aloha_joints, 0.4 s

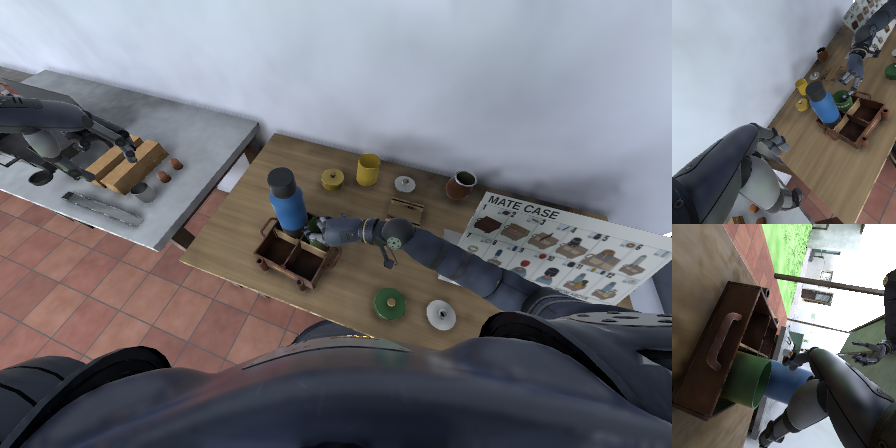R joints 14 37 -50 116 54 -29 -91, 441 -4 145, 78 35 -51, -40 92 2, 96, tips 15 -9 124, 24 102 125, 6 103 125, -10 40 66, -21 39 60. L joints 113 87 -99 104 115 -72 -33, 455 389 400, 0 -1 -100, -64 77 -1, 56, tips 15 -11 125, 24 -82 125, 6 -82 125, -10 -40 66, -21 -40 59. Torso joints 746. Base. Head -5 60. Camera 116 -6 704, 50 -4 -87, -9 -100 0
[1.976, 1.513, -1.732, 1.815, 2.008, -1.253, -0.581, 0.58, 0.015, -0.011, 0.125, 0.024, -0.082, 0.125, 0.006, -0.082, 0.125, -0.010, -0.040, 0.066, -0.021, -0.040, 0.059, 0.251, 0.652, -0.881, 2.022, 0.948, -0.507, -1.586, 1.00, 0.015, -0.009, 0.124, 0.024, 0.102, 0.125, 0.006, 0.103, 0.125, -0.010, 0.040, 0.066, -0.021, 0.039, 0.060, 0.746, 0.000, 0.000, 0.000, -0.085, 1.047]

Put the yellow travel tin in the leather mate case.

[1.978, 1.514, -1.732, 1.816, 2.007, -1.253, -0.580, 0.59, 0.016, -0.011, 0.125, 0.024, -0.082, 0.125, 0.006, -0.082, 0.125, -0.010, -0.040, 0.066, -0.021, -0.040, 0.059, 0.166, 0.474, -0.578, 2.029, 0.678, -0.731, -1.078, 0.99, 0.015, -0.009, 0.125, 0.024, 0.103, 0.126, 0.006, 0.103, 0.125, -0.010, 0.040, 0.066, -0.021, 0.039, 0.059, 0.746, 0.000, 0.000, 0.000, -0.085, 1.047]
